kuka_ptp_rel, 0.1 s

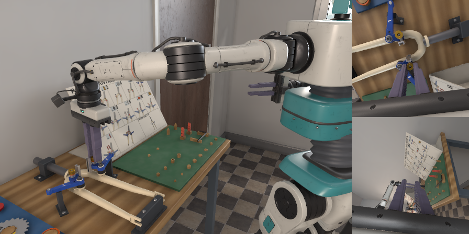R joints 32 45 -60 111 141 -27 -2, 390 51 198, 11 99 0, 0 0 -100, 22. L joints 85 108 -97 71 95 -79 83, 196 739 102, 0 1 -100, 86 51 0, 16. Torso joints 384. Base. Camera -550 754 513, 87 -32 -37, -34 -94 1

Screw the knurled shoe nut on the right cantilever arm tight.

L: GRIP(31.4)
